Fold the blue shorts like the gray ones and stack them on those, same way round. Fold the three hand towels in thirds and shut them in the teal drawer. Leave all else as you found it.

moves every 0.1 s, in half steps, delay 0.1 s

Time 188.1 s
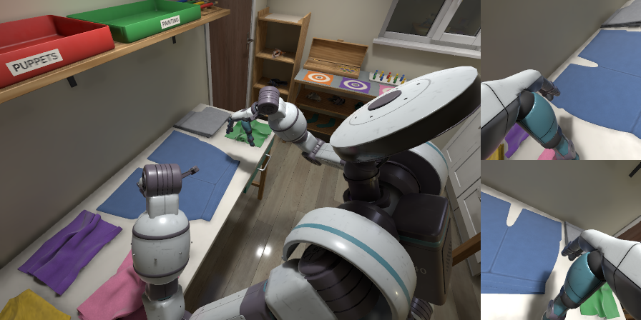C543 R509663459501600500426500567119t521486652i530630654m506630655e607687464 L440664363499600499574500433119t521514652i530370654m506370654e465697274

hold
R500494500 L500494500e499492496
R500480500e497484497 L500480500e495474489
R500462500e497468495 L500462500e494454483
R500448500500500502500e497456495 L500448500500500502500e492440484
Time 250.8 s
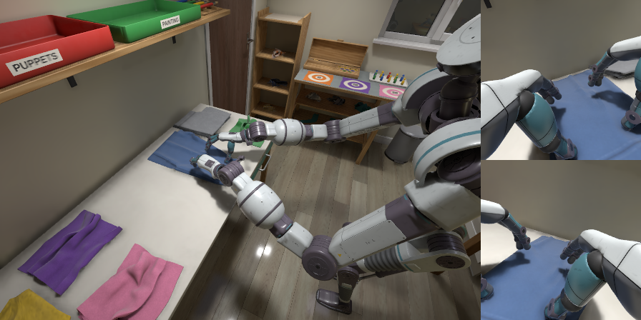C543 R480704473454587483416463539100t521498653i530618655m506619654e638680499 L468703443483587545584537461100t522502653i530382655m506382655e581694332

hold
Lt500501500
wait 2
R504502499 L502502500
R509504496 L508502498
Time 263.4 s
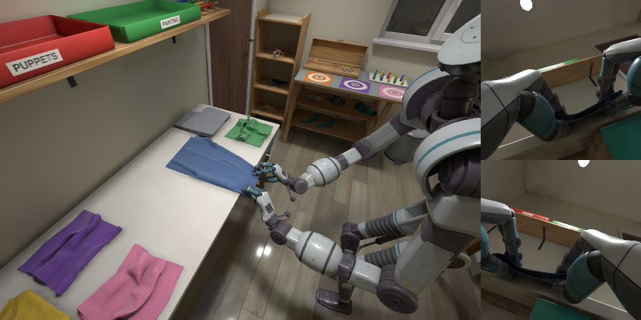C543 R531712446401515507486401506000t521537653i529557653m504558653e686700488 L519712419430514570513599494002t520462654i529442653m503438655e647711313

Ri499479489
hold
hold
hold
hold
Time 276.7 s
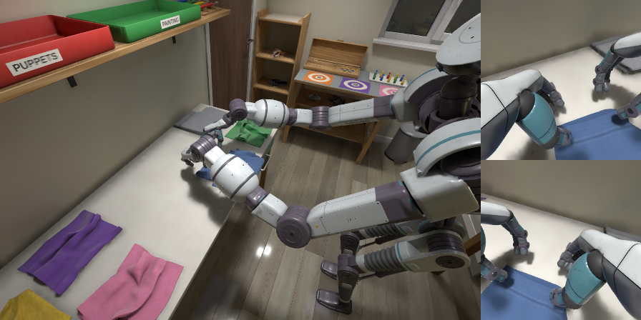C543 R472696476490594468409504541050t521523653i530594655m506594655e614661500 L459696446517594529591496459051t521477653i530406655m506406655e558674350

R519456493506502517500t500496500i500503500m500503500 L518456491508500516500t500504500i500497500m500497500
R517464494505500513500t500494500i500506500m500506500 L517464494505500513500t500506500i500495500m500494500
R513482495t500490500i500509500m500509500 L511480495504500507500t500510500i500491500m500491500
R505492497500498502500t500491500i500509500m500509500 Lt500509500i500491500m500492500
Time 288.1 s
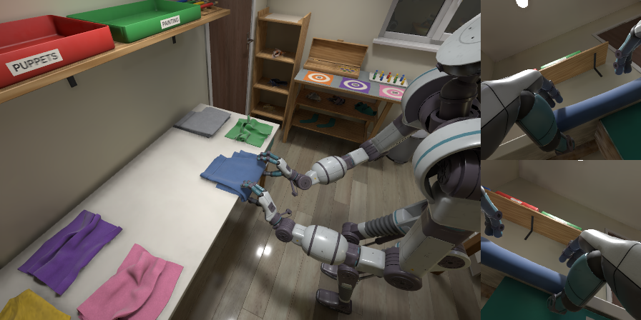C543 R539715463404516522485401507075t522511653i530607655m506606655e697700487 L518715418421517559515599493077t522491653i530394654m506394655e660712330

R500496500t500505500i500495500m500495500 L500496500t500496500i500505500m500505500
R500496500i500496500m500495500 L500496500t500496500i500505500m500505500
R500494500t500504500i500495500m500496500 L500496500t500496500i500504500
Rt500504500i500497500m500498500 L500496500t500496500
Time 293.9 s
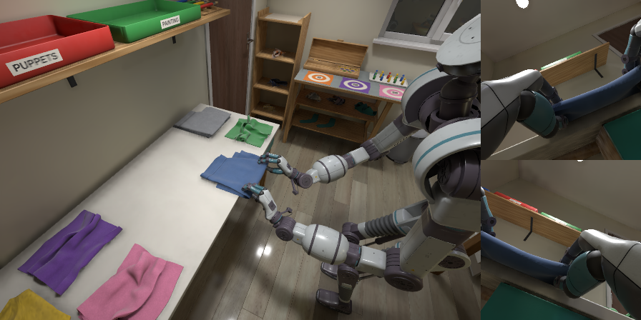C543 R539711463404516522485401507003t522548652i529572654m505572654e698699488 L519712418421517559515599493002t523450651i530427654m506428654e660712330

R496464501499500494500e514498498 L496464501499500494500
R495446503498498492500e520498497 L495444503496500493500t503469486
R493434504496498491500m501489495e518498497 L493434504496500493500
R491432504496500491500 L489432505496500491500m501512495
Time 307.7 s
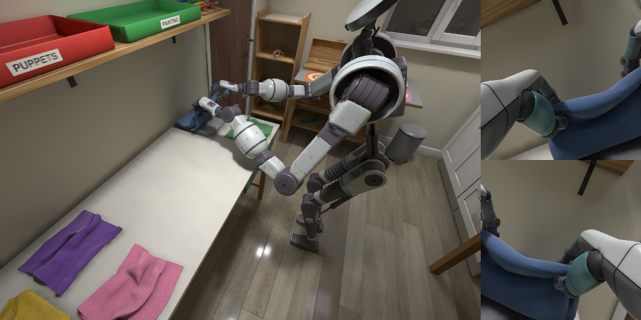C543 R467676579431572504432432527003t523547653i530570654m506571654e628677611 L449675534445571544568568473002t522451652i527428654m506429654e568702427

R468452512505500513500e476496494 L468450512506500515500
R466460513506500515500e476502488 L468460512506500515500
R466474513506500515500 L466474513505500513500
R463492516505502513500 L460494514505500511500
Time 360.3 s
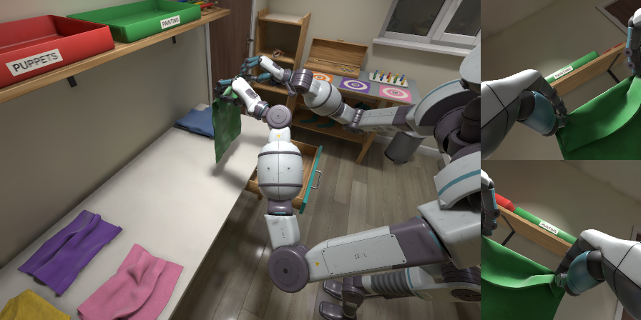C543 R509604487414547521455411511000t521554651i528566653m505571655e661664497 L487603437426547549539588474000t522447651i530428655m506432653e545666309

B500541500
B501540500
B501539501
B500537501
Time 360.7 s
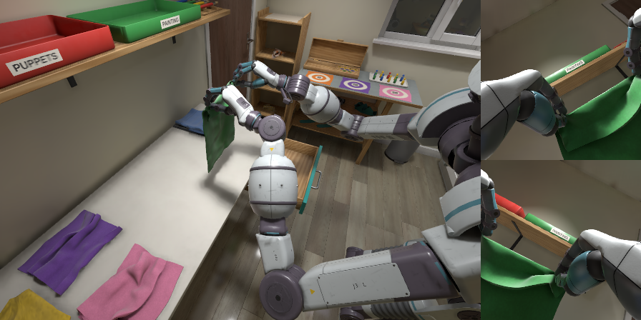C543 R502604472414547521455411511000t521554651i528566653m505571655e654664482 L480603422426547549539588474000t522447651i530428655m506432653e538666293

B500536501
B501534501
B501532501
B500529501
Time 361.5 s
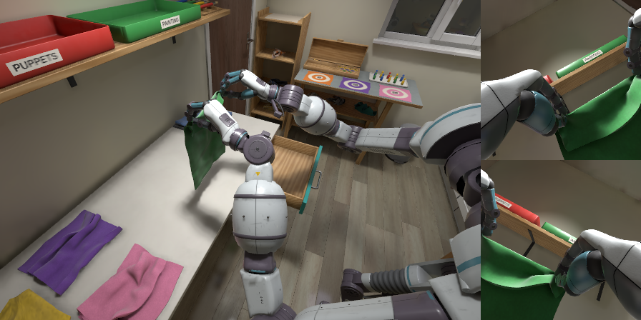C543 R491604450414547521455411511000t521554651i528566653m505571655e644664462 L470603400426547548540588475000t522447651i530428655m506432653e528666273

B500514501
B500510500
B500506500
hold
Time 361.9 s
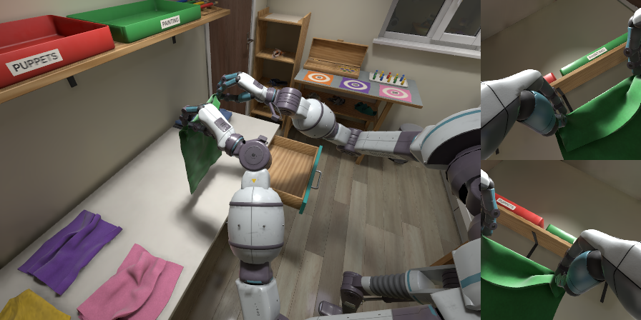C543 R489604444414547521455412511000t521554651i528566653m505571655e641664456 L467603394426547548540588475000t522447651i530428655m506432653e526666266

hold
hold
hold
hold
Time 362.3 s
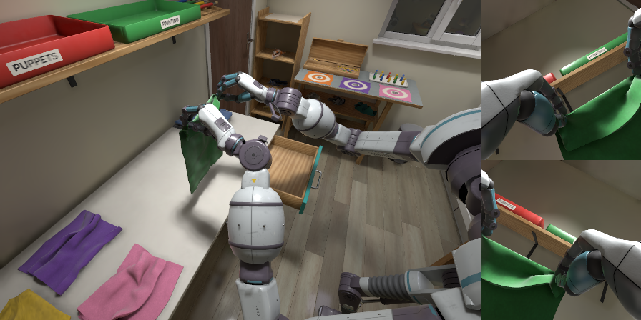C543 R489604445414547521455412511000t521554651i528566653m505571655e641664456 L467604395426547548540588475000t522447651i530428655m506432653e526666266

hold
hold
hold
hold
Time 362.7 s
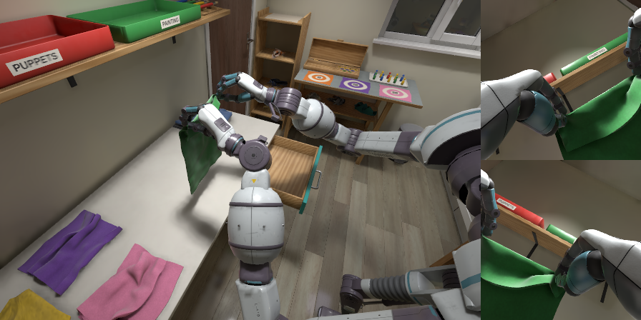C543 R489604445414547521455412511000t521554651i528566653m505571655e641664456 L467603395426547548540588475000t522447651i530428655m506432653e526666266

hold
hold
hold
hold
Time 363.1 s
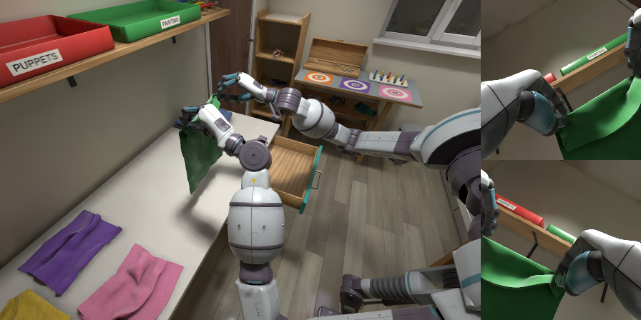C543 R489604445414547521455412511000t521554651i528566653m505571655e641664456 L467603395426547548540588475000t522447651i530428655m506432653e526666266

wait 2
R504500484 L505500486
R511500468 L509500471
R514502451 L514502451
R518502440 L518504442
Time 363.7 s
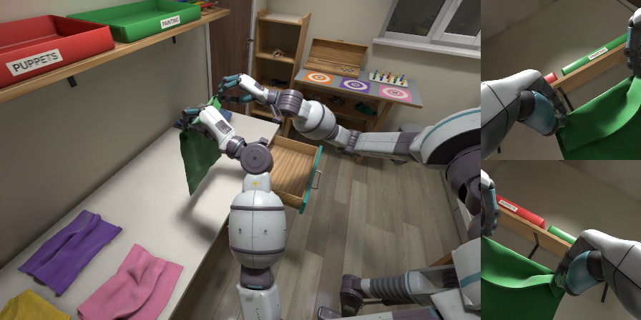C543 R490604441414547521455412511000t521554651i528566653m505571655e641665455 L469603391426547548540588475000t522447651i530428655m506432653e526667264

R519506435 L519506437500502500500e508504436
R519508435 L518506440e508500434
R519510437 L516510440e512502433
R519510437 L516512442
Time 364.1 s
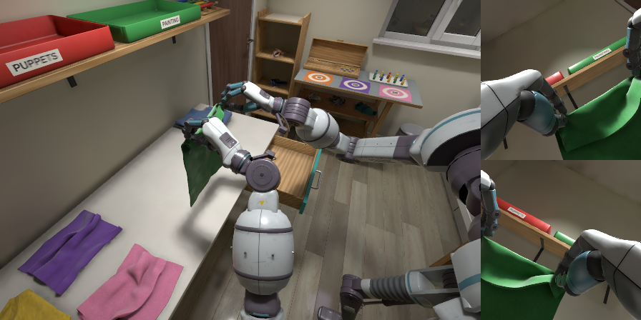C543 R494606427414546521455411511000t521554651i528566653m505571655e639671450 L472605378426547549539588474000t522447651i530428655m506432653e528668251

R518512440 L518512442
R518512440500502500500 L518512442
R518514440e491524471 L518514442
R518516442e491522473 L516514442
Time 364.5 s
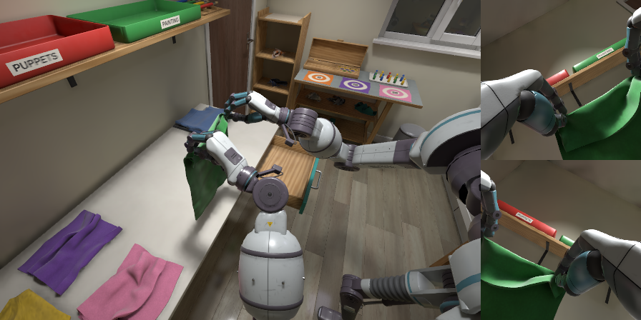C543 R498608413414546521455411511000t521554651i528566653m505571655e636678441 L477608364427547549539588474000t522447651i530428655m506432653e534670235

R518518442500500498500e492524469 L516514442498502500500
R520520439 L518520442498502499500
R521522437501500498500 L519522435e533490419
R520530433501500496500 L521532435499500496500e539490418
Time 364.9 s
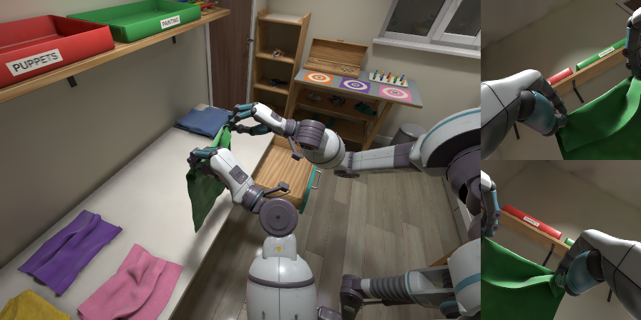C543 R502612402414547521455412511000t521554651i528566653m505571655e635682436 L480611354427547549539588473000t522447651i530428655m506432653e538669223

R518532440499500496500 L519534437e542490421
R516536449499500496500 L516536449497500497500
R508540465498500492500 L506540466495500495500
R496536483498500490500 L496538484494500491500
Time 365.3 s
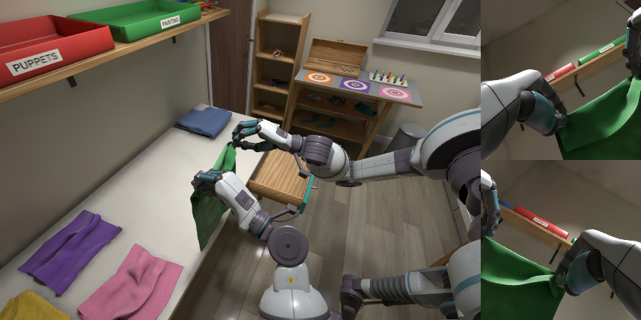C543 R505619390416549521452413512000t521554651i528566653m505571655e636689428 L484618342428550549541587472000t522447651i530428655m506432653e546667207

R479542499496500484500 L481540499493498487500
R467546508496500483500 L468544510490498484500
R456546515495500481500e476484512 L457546517488500485500
R453544518495500481500e474482513 L453544518490500484500
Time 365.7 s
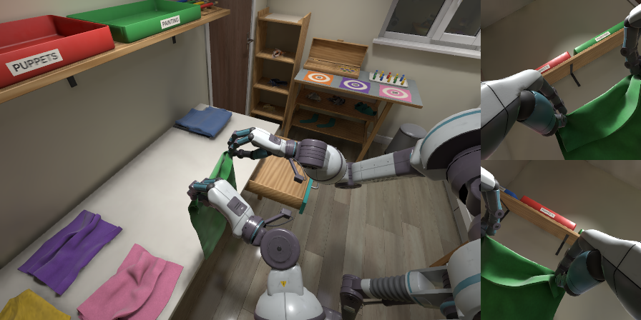C543 R500630390422560519442420514000t521554651i528566653m505570655e633689426 L478629342434560544550580466000t522447651i530428654m506432653e545665205

R468526512e482486509 L468526510493500489500
R489510505e495494503
R502498500
R504496499500500500500
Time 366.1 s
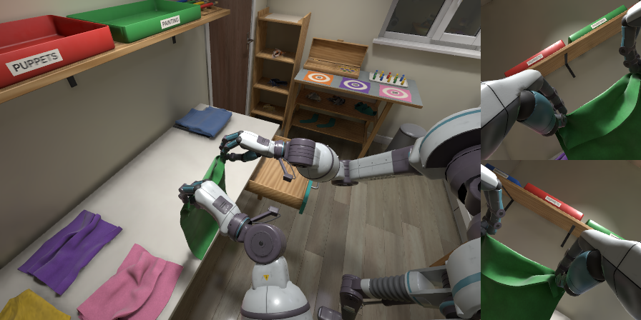C543 R495633392426564519438423516000t521554651i528566653m505570655e631688427 L474633343437565542554576464000t522447651i530428654m506432653e543664207

hold
R496502501 L498502500
R481514507499500494500 L484516508497500495500
R462532514497500486500 L463532518493500489500
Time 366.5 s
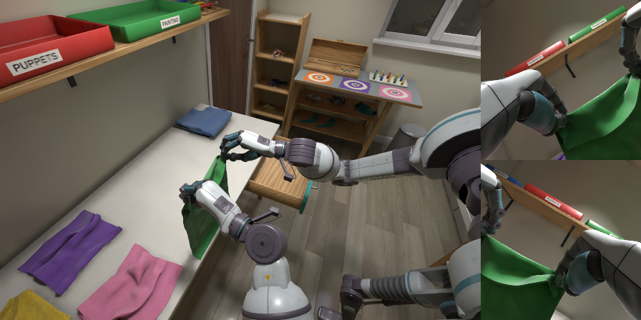C543 R495634392427565518437424516000t521554651i528566653m505570655e630687428 L473633344437566542555575463000t522447651i530428654m506432653e542664207

R452542521496500483500 L452542523490500486500e472486521
R450546521495500481500 L450546521490502484500
R454542520496500483500 L454544520490502484500
R457544517496500483500 L457544519490500484500t504469485
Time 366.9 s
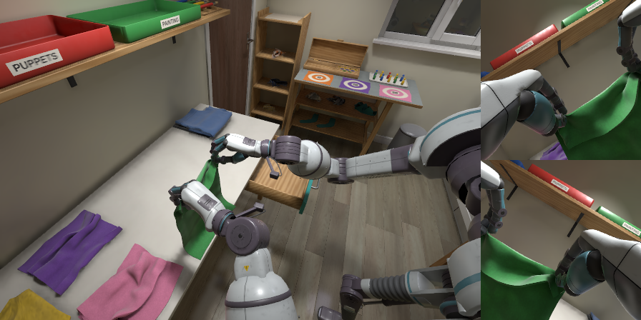C543 R486643396435574516428433518000t521554651i528566653m506570654e625685428 L465642348444574538561568459000t522448651i530429654m506432653e538662211

R457542519496498483500 L457540519490500484500
R455542520496498483500e469478510 L458542521490500484500
R454540522496500483500 L454542520490500486500i499524490m500509496
R454542520496500483500 L454544520490500486500
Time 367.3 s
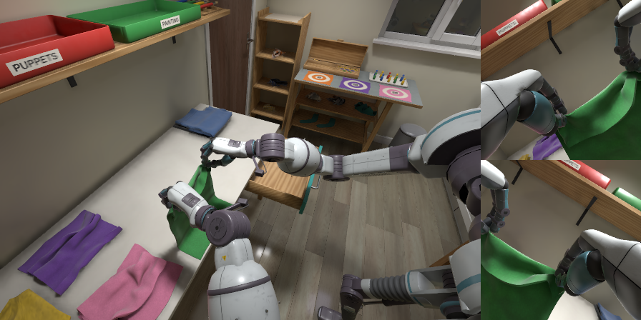C543 R476653400446583513420444520000t521554651i528566653m506570654e617681429 L455652352454583531569556454000t522448651i530429654m506432653e532659219

R453540518496500483500 L454540520490500486500e472484534
R453542518496500483500 L455540520490500484500i499524489
R454540520496500483500 L456540522490500484500
R454542522496500483500 L454542522490500484500
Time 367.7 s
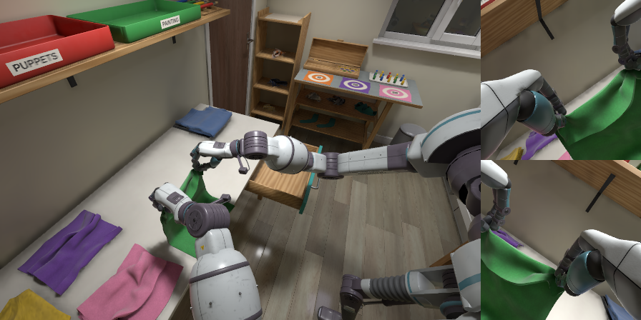C543 R467662404457590511413456522000t521554651i528566653m506570654e610677428 L446662356464590524575544450000t519448651i524429654m505433653e526657227

R454540520496500483500 L454542520490500486500t507468485
R454540520496500483500 L454542520490500486500
R454540520496500483500 L454542520490500484500
R452540521495500481500 L454540522490500484500
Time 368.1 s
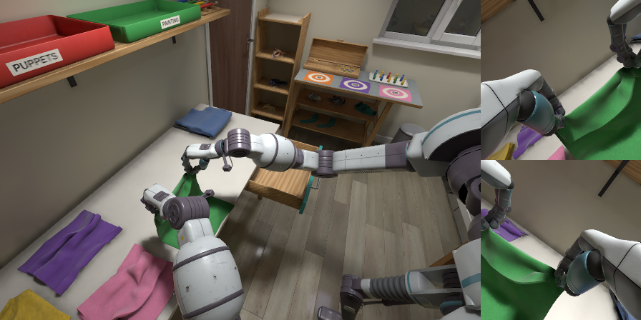C543 R459670408468594508409467523000t521554651i528566653m506569654e603673427 L437670360472594518578533447000t519448652i525429654m505432653e523655234

R451542519495500481500 L454540522488500485500
R452542521495500481500e452464490 L454542522488500485500
R453542518495500481500 L452540523490500484500
R452540523497500482500 L452542523490500484500
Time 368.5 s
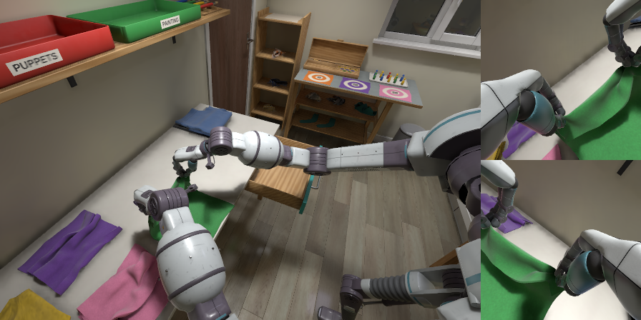C543 R448681413484599504404483524000t521554651i528566653m506569654e590665424 L427680365486599510582517445000t519448652i525429654m505432653e517651250

R452540521497500482500 L454542520488500485500
R452540521495500481500i501481491 L454540520488500485500e480470573
R458534515496500484500 L459532519490500486500e483470564
R468526512498500490500t505529486 L470526514494500491500e491478552
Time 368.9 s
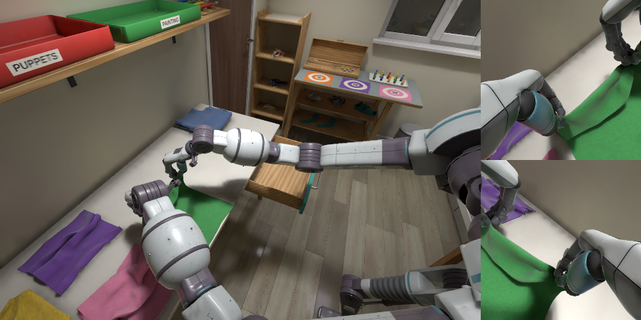C543 R439689417498600500403498524000t522557650i535564653m506568654e578656418 L418688368498600502583502444000t519448652i525429654m505432653e513645265

R484514508500500494500i494483492 L485514506497500497500e495492530
Ri493485493m501489495 L494502501e499496511
R502500500i495483492 Le498500500
R502500500500500502500i500480491
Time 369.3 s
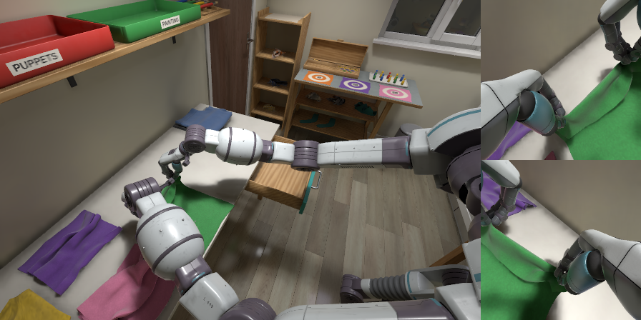C543 R437691418501600500403501524000t518558649i529566653m506568654e575653416 L416690369500600500583500444000t519448652i525429654m505432653e512644269

hold
Rt506523489
Ri494490494m500491495
Ri494491495
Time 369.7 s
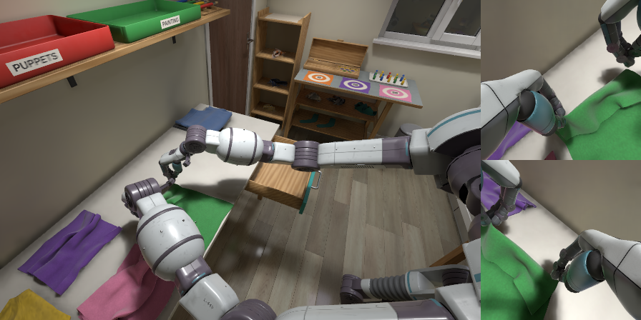C543 R437691418500600500403500524000t521565647i535557651m506566653e576653416 L416690369500600500583500444000t519448652i525429654m505432653e512644268

Ri494490495m501490495
Ri496487493
Ri497486493
R503504495500502500500t508518490 L500500500498500499500
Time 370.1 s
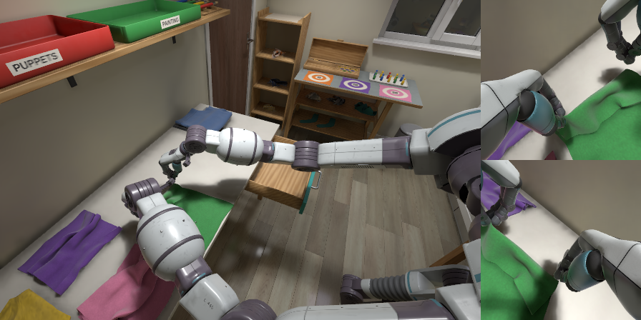C543 R437691418500600500403500524000t516565648i527560651m505568654e576653416 L416690369500600500583501444000t519448652i525429654m505432653e512644268

R508508492t507512493i503491496m501491496 L500502502497500497500
R506508492500502500500t506505497i503496499m500494498 L500500502
Rt504498500i502501501m500497500
R500498500t501491502i500506503m500500501
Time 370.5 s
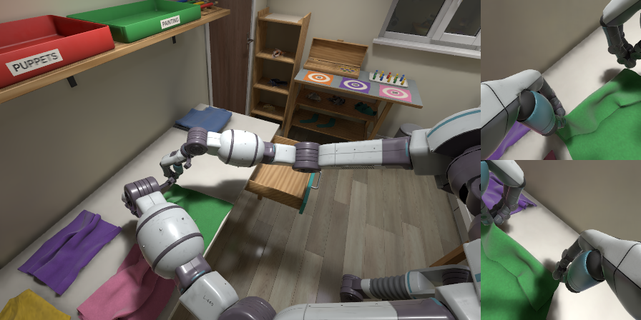C543 R438692416500600500403500525000t518564647i532559652m504567654e576655416 L416690369501600499583499444000t519448652i525429654m505432653e512643269

Rt500487503i501509504m500502502
hold
Rt500488503i502509504
R505506495500502500500t499489503i503510504m499504502 L500502500500500498500
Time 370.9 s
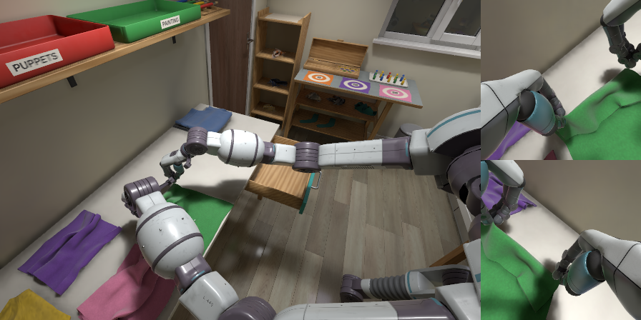C543 R438692416500600500403500525000t518561647i532559653m504566654e577655416 L416690369501600499583499444000t519448652i525429654m505432653e512643269

R510510489500504500500 L500502500497500497500
R516520481500504500500t499490503 L500504502497500495500
R518524481500506500500t501502499i500498499m501498499 L500504502496500493500
R517528479500506500500t503518493i498487494m501493496 L500508502494500491500
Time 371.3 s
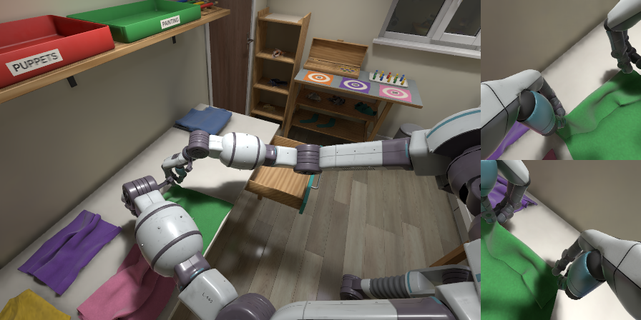C543 R441695413500600500404500528000t517551649i534568656m503570656e579659416 L416691369505600497583494444000t519448652i525429654m505433653e512642272

R516528481500506500500t502490502i498498500m501497500 L500508500494500491500
R514532482t501489504m501499501 L500510500494500491500
R514534484m501499501 L502510500494500491500
R509536487t501495502i499500500 L502510501493500489500
